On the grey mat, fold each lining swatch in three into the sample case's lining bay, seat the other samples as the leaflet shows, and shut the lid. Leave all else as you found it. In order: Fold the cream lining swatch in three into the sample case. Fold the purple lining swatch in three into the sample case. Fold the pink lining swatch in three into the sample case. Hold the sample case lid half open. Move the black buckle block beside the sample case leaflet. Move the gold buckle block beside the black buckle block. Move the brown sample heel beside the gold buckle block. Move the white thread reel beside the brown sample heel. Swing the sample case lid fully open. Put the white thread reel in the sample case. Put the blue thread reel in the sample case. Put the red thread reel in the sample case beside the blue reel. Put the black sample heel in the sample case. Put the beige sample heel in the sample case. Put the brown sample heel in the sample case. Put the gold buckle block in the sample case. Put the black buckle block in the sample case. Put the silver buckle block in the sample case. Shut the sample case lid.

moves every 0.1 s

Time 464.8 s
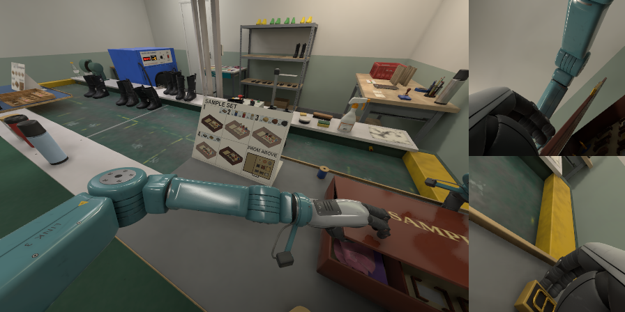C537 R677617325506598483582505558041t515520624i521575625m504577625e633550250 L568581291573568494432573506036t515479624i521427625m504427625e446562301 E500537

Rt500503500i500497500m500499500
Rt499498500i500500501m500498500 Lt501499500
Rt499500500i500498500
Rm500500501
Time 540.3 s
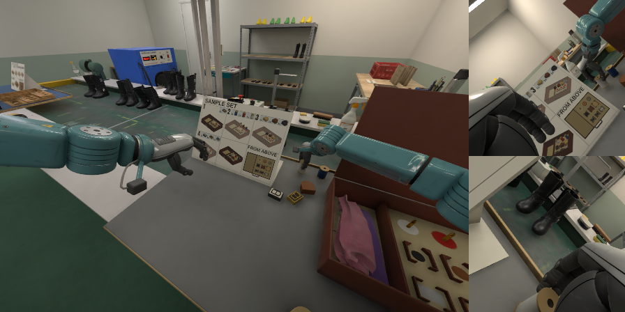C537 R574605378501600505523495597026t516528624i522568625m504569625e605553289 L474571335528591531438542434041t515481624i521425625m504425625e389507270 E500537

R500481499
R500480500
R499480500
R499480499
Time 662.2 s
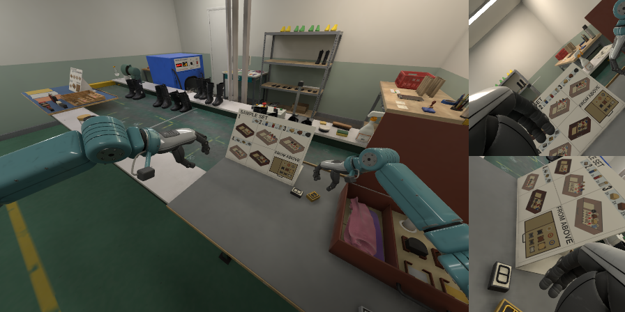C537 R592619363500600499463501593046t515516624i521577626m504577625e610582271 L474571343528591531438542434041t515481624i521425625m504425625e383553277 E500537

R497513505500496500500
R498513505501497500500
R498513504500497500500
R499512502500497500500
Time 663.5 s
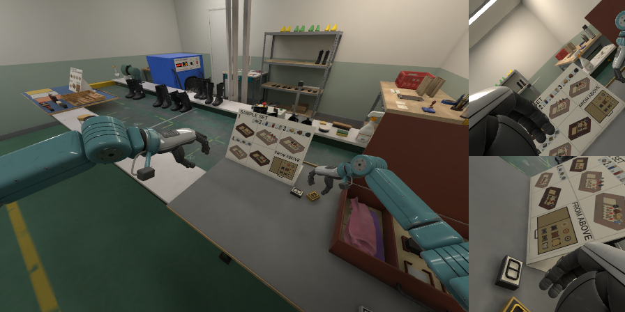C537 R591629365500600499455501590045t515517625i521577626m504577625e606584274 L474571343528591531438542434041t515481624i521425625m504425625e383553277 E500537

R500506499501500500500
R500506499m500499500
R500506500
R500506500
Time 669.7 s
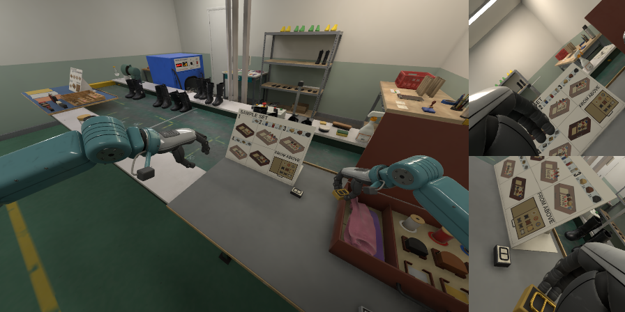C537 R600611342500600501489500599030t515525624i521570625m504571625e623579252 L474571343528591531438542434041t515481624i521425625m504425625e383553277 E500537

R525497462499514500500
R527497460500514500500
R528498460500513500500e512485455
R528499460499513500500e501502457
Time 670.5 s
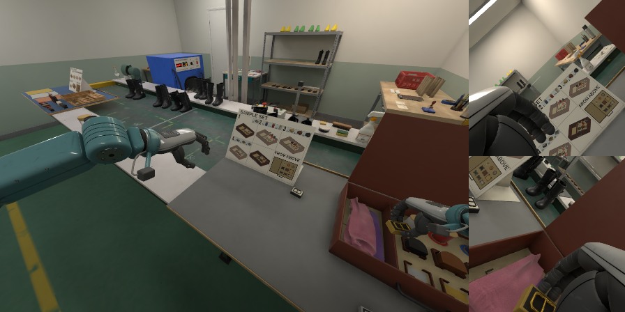C537 R625609309500600501527499596030t515525624i521570625m504571625e627578217 L474571343528591531438542434041t515481624i521425625m504425625e383553277 E500537

R535506462499510500500
R534507463499510500500
R532508466499509500500
R529507469499509500500
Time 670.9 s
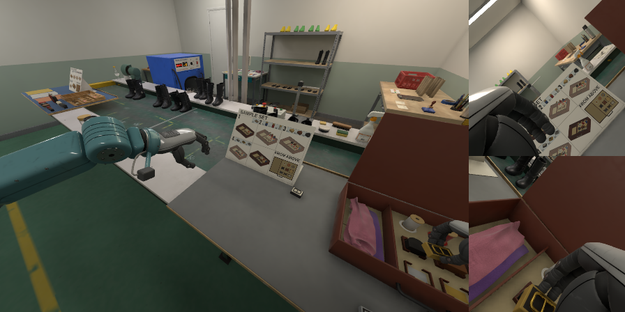C537 R639612294500600501540499591030t515525624i521570625m504571625e619583203 L474571343528591531438542434041t515481624i521425625m504425625e383553277 E500537

R525507474499509500500
R521508478499509500500
R516508483500507499500
R512508487500506499500
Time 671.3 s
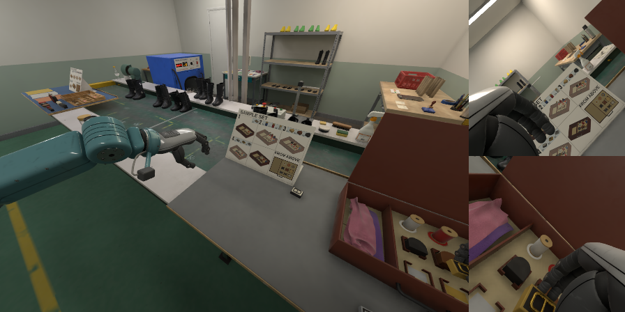C537 R647615285500600501551499586030t515525624i521570625m504571625e614585197 L474571343528591531438542434041t515481624i521425625m504425625e383553277 E500537

R510509489500505500500
R508511490500504500500
R506512492500504500500
R505512494500504500500
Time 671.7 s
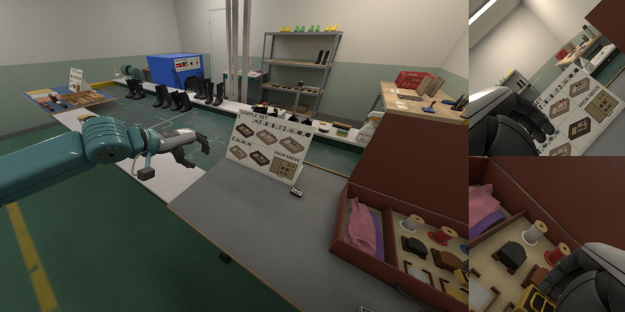C537 R651620281500600501556499583030t515525624i521570625m504571625e611587195 L474571343528591531438542434041t515481624i521425625m504425625e383553277 E500537

R504511496500503500500
R503510497500502500500
R501506498
R500502500
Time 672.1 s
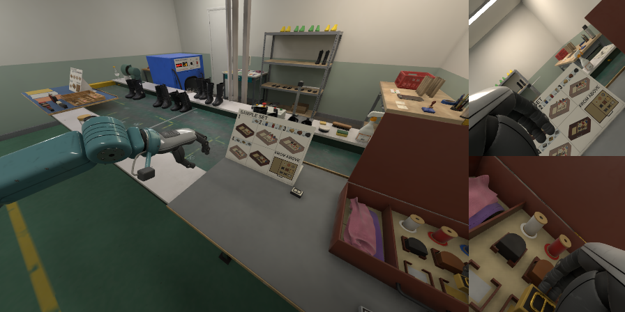C537 R652623280500600501559499581030t515525624i521570625m504571625e610589194 L474571343528591531438542434041t515481624i521425625m504425625e383553277 E500537

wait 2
R500500500
R500502500
R499505499500500499500
R499506499
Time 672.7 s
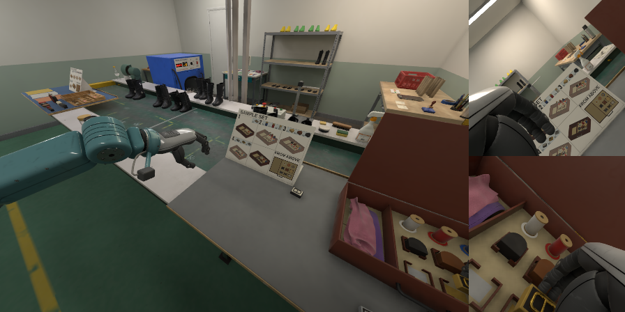C537 R651624280501600501558499581030t515525624i521570625m504571625e609589194 L474571343528591531438542434041t515481624i521425625m504425625e383553277 E500537

R500505499501500499500
R500505499
R500506500
R500506500
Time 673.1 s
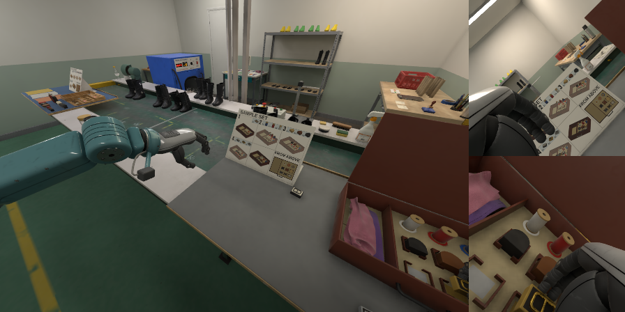C537 R651626280502600501559498581030t515525624i521570625m504571625e608590194 L474571343528591531438542434041t515481624i521425625m504425625e383553277 E500537

R500506500501500500500
R500506500
R500505500
R500505500
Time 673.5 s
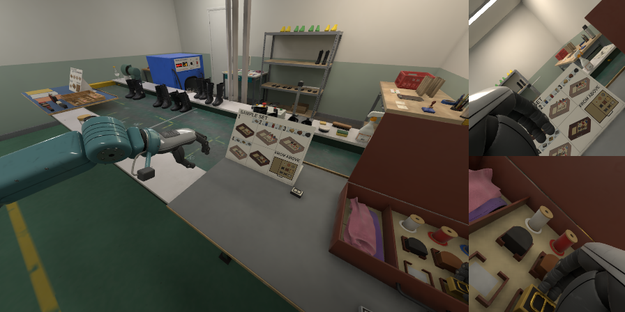C537 R651629280502600502558497581030t515525624i521570625m504571625e607591194 L474571343528591531438542434041t515481624i521425625m504425625e383553277 E500537

R500505500
R500505500
R500505500
R500504500
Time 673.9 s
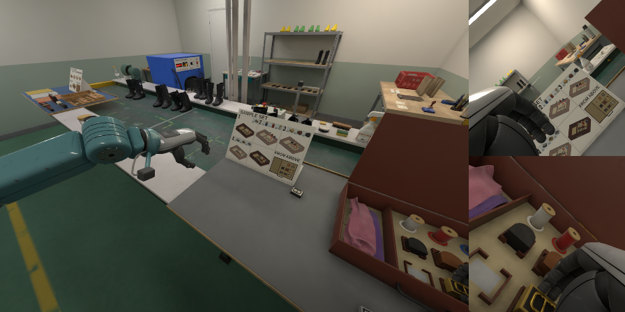C537 R651631280502600502558497581030t515525624i521570625m504571625e606592194 L474571343528591531438542434041t515481624i521425625m504425625e383553277 E500537

R500504500
R500505500
R500506499
R501499500
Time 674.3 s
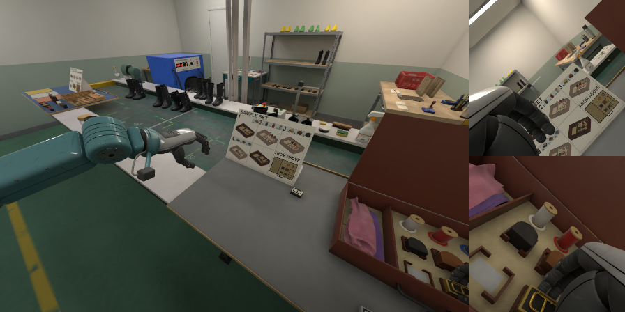C537 R651632280502600503558497581030t515525624i521569625m504571625e606592194 L474571343528591531438542434041t515481624i521425625m504425625e384553277 E500537

hold
hold
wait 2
R500500500
R500499500
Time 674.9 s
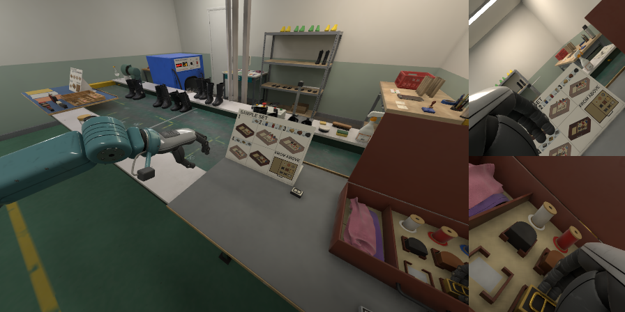C537 R651632280502600502559497581030t515525624i521570625m504571625e606592194 L474571343528591531438542434041t515481624i521425625m504425625e383553277 E500537

R499498500
R499498500
R500498499502501503500
R501499499504501506500
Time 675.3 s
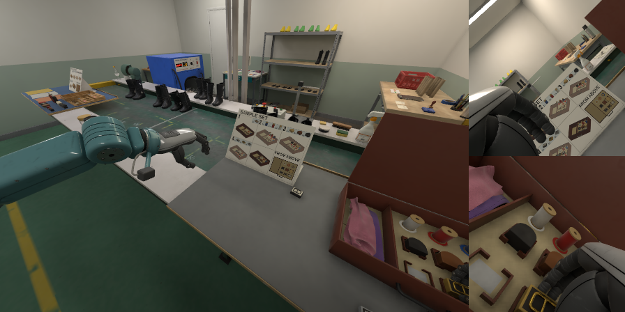C537 R651631280500600503559497581030t515525624i521570625m504571625e606592194 L474571343528591531438542434041t515481624i521425625m504425625e383553277 E500537

R502500499504500507500
R502500499504500506500
R501501499
R500503500
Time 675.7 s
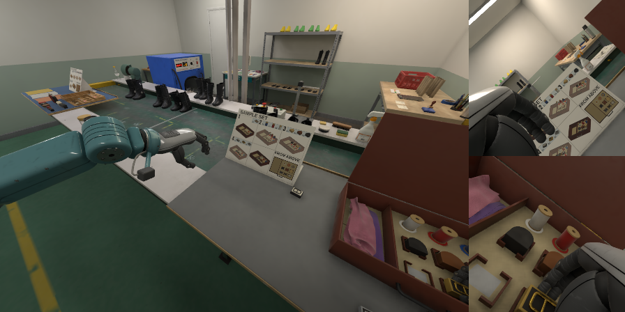C537 R651631279492599509559498580030t515525624i521570625m504571625e606592193 L474571343528591531438542434041t515481624i521425625m504425625e383553277 E500537

R499504500
R500504500
R500504500
R500503500
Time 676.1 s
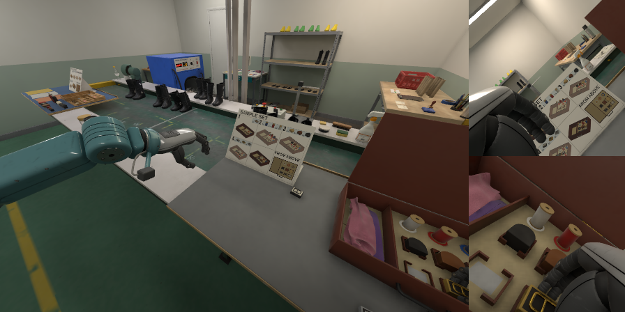C537 R651633280492599509559498580030t515525624i521570625m504571625e605592193 L474571343528591531438542434041t515481624i521425625m504425625e383553277 E500537

R500503500
R500503500
hold
R500500500
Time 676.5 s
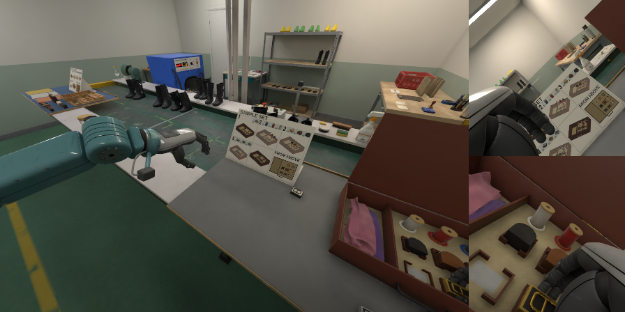C537 R652633280492599509559498580030t515525624i521570625m504571625e605592194 L474571343528591531438542434041t515481624i521425625m504425625e384553277 E500537

hold
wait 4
Rt501508499i500494499m500498500
Rt500501500i500499500m500499500
Rt500499500i500501500m500501500
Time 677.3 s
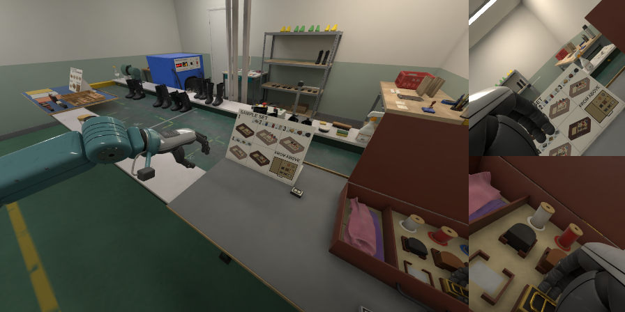C537 R651633280492599509559498580031t515524624i521570626m504571625e605592194 L474571343528591531438542434041t515481624i521425625m504425625e383553277 E500537

Rt500499500i500502500m500502500
Rt500499500
hold
Rt500497500i500502500m500502500
Rm500501500
Ri500503500
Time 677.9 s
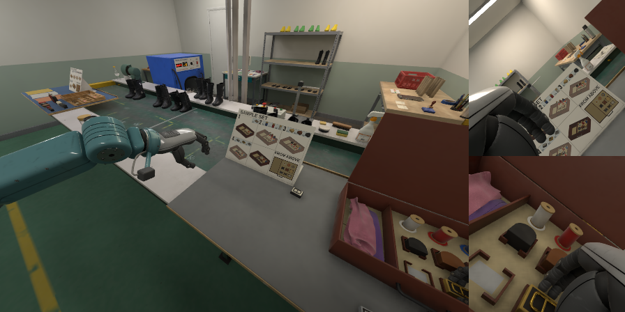C537 R651633280492599509559498580038t515521624i521574626m504574625e605592193 L474571343528591531438542434041t515481624i521425625m504425625e383553277 E500537

Rt500498500i500501500
R500498500
R500494500
R500490500
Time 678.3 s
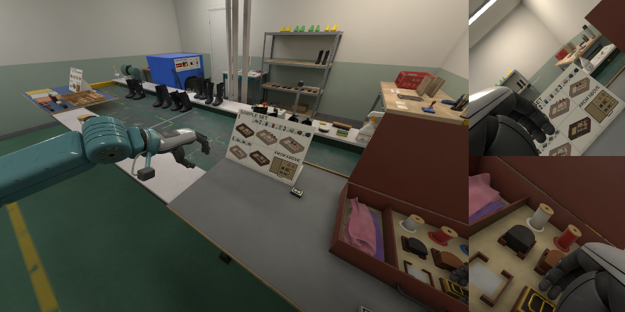C537 R651632280492599509560498580040t515519624i521575626m504574625e605592193 L474571343528591531438542434041t515481624i521425625m504425625e383553277 E500537

R500489500
R500488500
R500487500
R500487500
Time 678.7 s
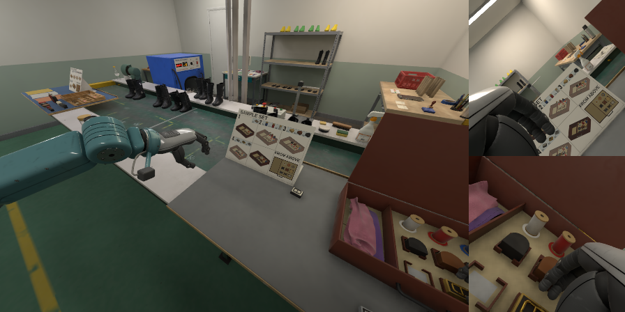C537 R651626280492599509559498580040t515519624i521575626m504574625e607591193 L474571343528591531438542434041t515481624i521425625m504425625e383553277 E500537

R500487500
R501487501
R501487501
R500488501
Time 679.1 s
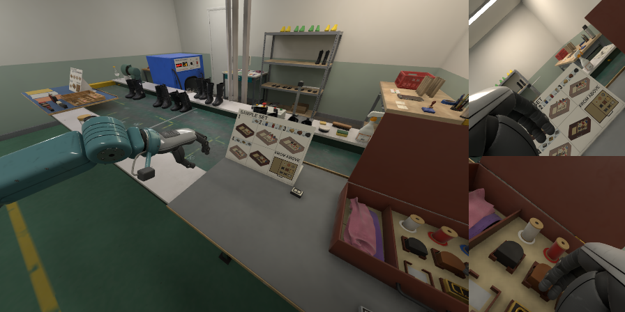C537 R652621280492599509559498580040t515519624i521575626m504574625e609589193 L474571343528591531438542434041t515481624i521425625m504425625e383553277 E500537

R500489501
R500491500
R501495500
hold
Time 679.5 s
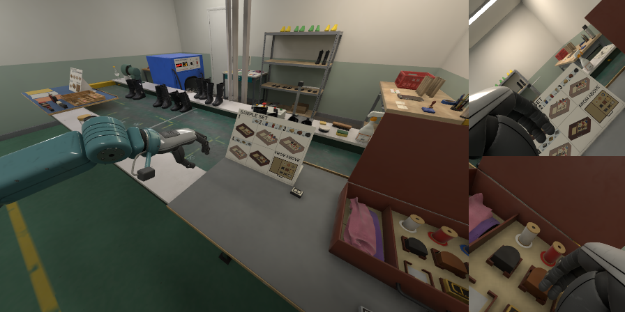C537 R652618280492599509560498580040t515519624i521575626m504574625e610588193 L474571343528591531438542434041t515481624i521425625m504425625e383553277 E500537

R500500500
hold
R500498500
R500495501
R498492503
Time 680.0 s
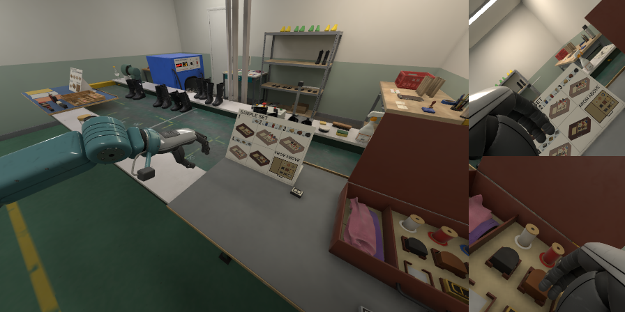C537 R652616280492599509559498580040t515519624i521575626m504574625e610588194 L474571343528591531438542434041t515481624i521425625m504425625e383553277 E500537

R495491506499500499500
R491492509498500498500
R485493514497500498500
R479493518
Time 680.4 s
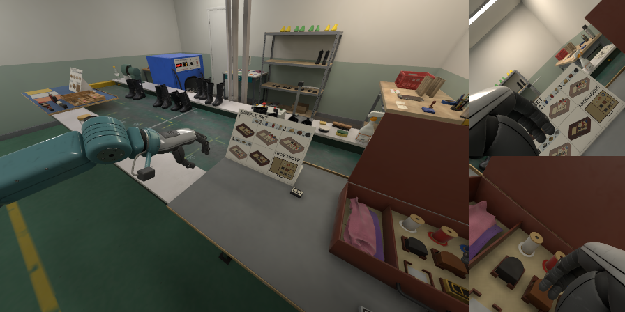C537 R647613285494600506559499580040t515519624i521575626m504574625e613586196 L474571343528591531438542434041t515481624i521425625m504425625e383553277 E500537

R475493522498500498500
R472493526498501498500
R469494528498501498500
R468495529497500498500
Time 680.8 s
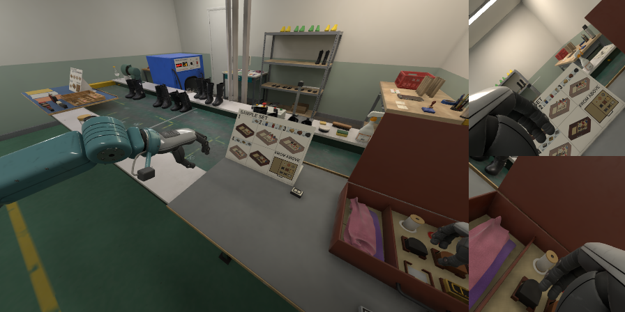C537 R634610296498600502560499580040t515519624i521575626m504574625e618586204 L474571343528591531438542434041t515481624i521425625m504425625e383553277 E500537

R468497529
R469498529498500499500t501499500m500501500e518488533
R470499529e517486535
R471500531i500501500
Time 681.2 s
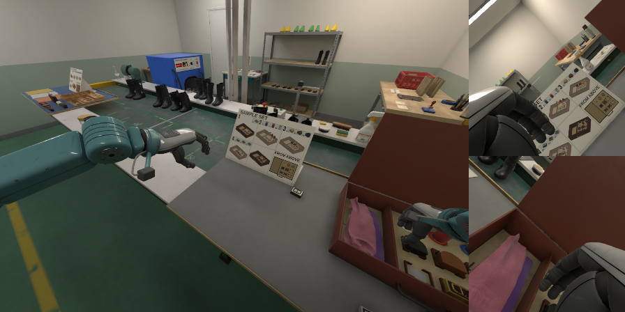C537 R621609309500600500560501580041t515519624i521575626m504575625e626581219 L474571343528591531438542434041t515481624i521425625m504425625e383553277 E500537

R470501533500501500500t500499500
R469501535m500501500
R468502537e492508549
R468502539501500501500t500499500i500501500
